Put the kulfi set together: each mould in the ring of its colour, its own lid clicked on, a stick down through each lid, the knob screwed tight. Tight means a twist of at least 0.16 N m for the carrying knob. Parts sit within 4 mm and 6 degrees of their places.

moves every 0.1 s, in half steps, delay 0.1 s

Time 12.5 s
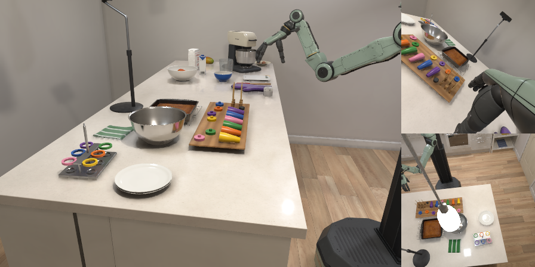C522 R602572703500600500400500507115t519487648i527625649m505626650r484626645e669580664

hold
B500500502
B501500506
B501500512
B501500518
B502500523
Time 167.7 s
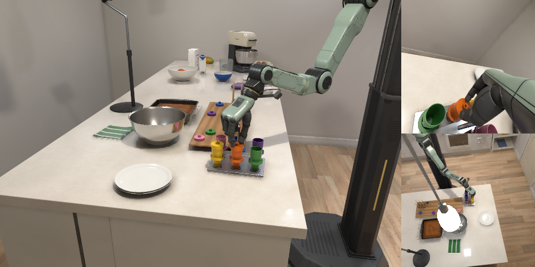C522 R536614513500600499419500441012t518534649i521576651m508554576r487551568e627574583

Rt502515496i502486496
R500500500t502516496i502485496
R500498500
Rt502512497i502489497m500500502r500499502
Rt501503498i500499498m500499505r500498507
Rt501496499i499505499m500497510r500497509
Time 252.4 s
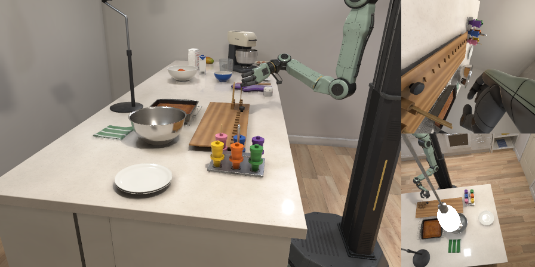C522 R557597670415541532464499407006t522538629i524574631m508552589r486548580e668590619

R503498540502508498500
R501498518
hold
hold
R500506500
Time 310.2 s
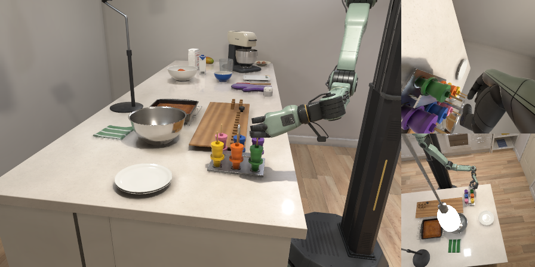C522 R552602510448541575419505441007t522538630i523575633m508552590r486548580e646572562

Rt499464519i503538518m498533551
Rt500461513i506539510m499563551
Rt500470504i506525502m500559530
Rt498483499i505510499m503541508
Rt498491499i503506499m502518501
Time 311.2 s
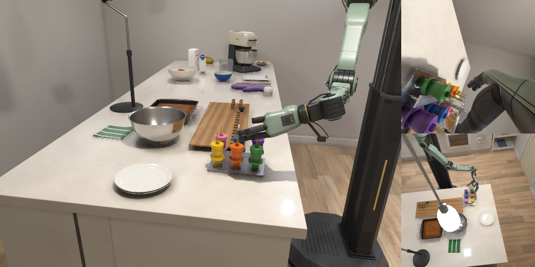C522 R553602511448541575419505441115t520487647i530623650m508625650r486548580e646573564

R516488549492500495500
R521486564489502493500
R526484574487502491500t500502501i501499500m500497499
R527484582487502491500
R525484588487502491500
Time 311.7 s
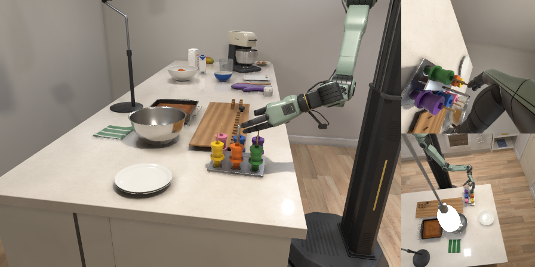C522 R558599526451552570420504441114t520489648i530621651m508624650r486548580e653582580

R522490601485502489500t500506501i500501499m500499500
R518496617481502486500t500506500i500501498m500496500
R510506628479502486500t500508500i500498498m500492500
R500514628481502486500t500508499i500494498m500490500
R496518621483502485500t500510500i500492499m500489500
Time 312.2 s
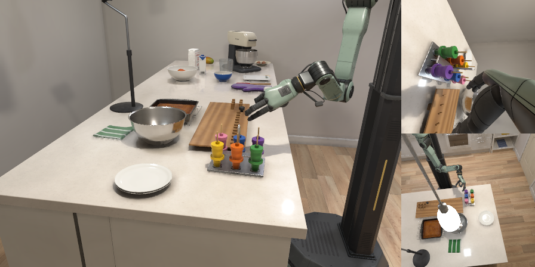C522 R563599556458569559420503440099t520498649i530615650m508617649r486548580e663589604

R495518607483502487500t500511500i500491500m500489500
R496518597483502489500t500506500m500490500
R495516591485502491500t500506500i500493500m500490500
R495514589487502491500t500507500i500492500m500490500
R497514585487502491500t500504500i500490500m500495500
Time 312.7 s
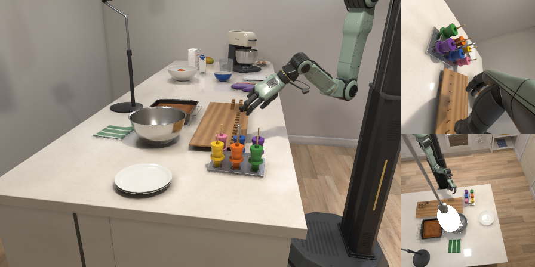C522 R562604583467582547420502440072t520510649i530603650m508600649r486548580e673590614

R497514583487502491500t500505500i500494500m500495500
R495514583487502491500t500506500i500495500m500495500
R495514583487500491500t500504500i500495500
R497516581487500491500t500504500m500496500
R497516583487502491500t500504500i500495500m500497500
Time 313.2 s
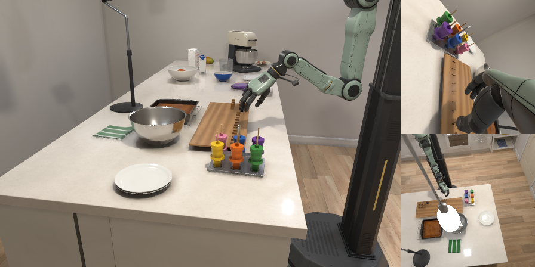C522 R562609606475590535420501440055t520518649i530592650m508591649r486548580e675590614

R495514585487502489500
R495514585487502489500t500504500
R495516589487502489500t500504500i500498500m500498500r500500499
R496518595487500489500t499500500i501500500m500500501r501500500
R494520601485500487500t500501500i500499500m501500500r500501500
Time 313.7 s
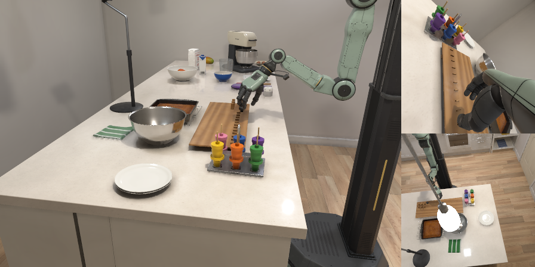C522 R561613629484596522420500440045t520524649i530588650m508588649r486548579e666590616

R493522613483502485500i500501500m500501500r500500501
R494522619481502486500
R493520615481502486500
R494518605485502487500
R496514575489502491500
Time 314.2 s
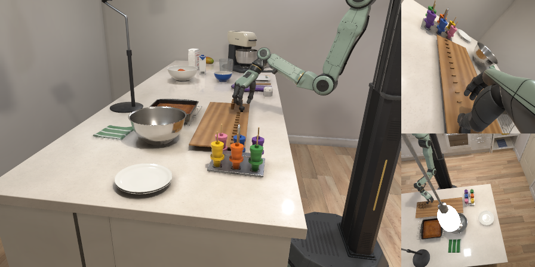C522 R560619659497600504419500441046t520524649i531589650m508589650r487548580e649585632

R500508544494500495500
R499502518
R500500504
hold
hold
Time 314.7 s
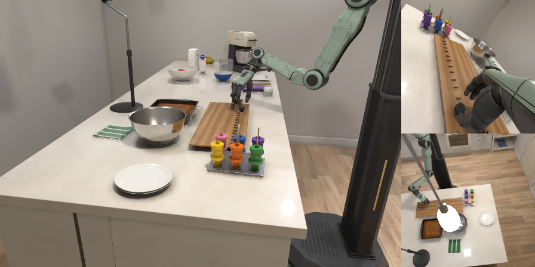C522 R560621668500600499419499441046t520524649i531589650m508589650r487548580e645583637

R500508500
R498516502
R498524502502502498500
R500530500
R502532498
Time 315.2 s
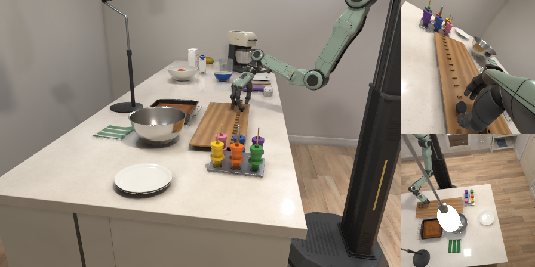C522 R560626668501600500419501441046t520524649i531589650m508589650r487548580e646584636

R500526500
R500516500
R500510500
hold
R500502500
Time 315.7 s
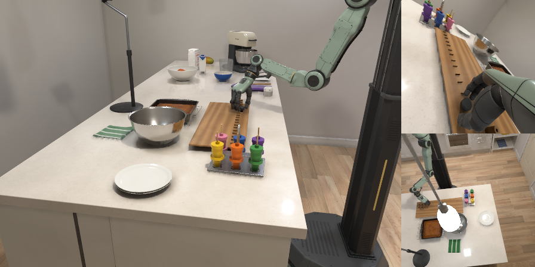C522 R560630668501600500419501442046t520524649i531588650m508589650r487548580e646584636

Rt500502500i500499500m500499500
Rt500505500i500496500m500495500
Ri500496500
Rt500504500i500496500m500495500
Rt500504500i500496500m500495500
Rt500504500i500496500m500495500
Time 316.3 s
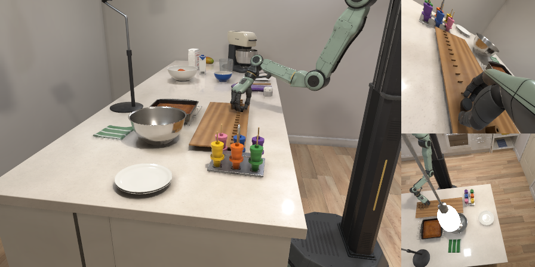C522 R560631668501600500419501442036t520529649i530584650m508583650r487548580e646584635

Rt500504500i500496500m500495500
Rt500504500i500496500m500495500
Rt499504500i500496500m500495500
Rt499499500i500495500m501500500
Rt500503499i500499500m500499499r500500499
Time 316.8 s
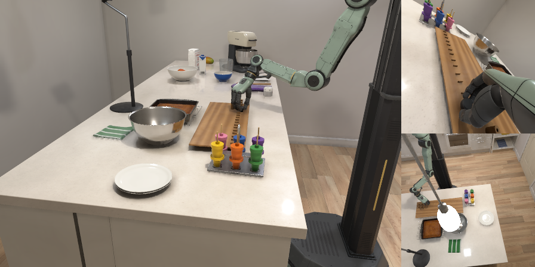C522 R560630668501600500419501442026t519532649i531578650m508577650r487548580e646584635

Rt501507498i500499499m500498498r500500497
Rt501511498i500499499m500496499r500500496
Rt501508498m500497499r500500496
Ri499497499m500496499r500500496
Rt500506499i499496499r500500497
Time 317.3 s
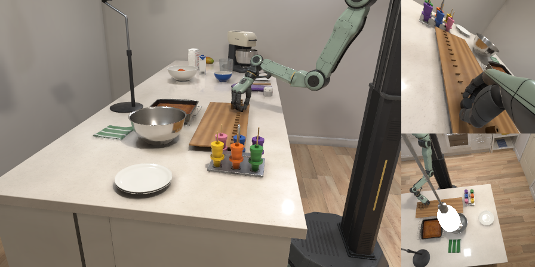C522 R560631668501600500419501442024t520535648i531579650m508578650r487548576e646584635

Rr500500497
Rr500501497
Rt500507498r500501497
R500498500t500508498r500501497
R500496500r500501497
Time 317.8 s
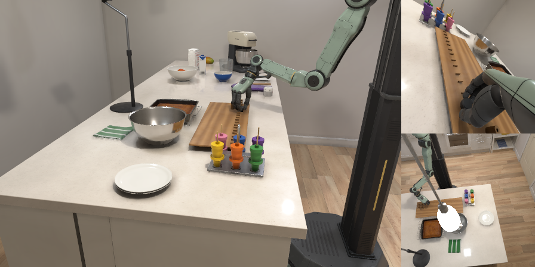C522 R560631668501600500419501442024t520534649i531578650m508577650r487549571e646584635

R500490500
R500480498r500501498
R499470492500498500500t500508498m500496498r500502499
R496462472500490500500
R492460450500484500500t500509498i500496499m500495499
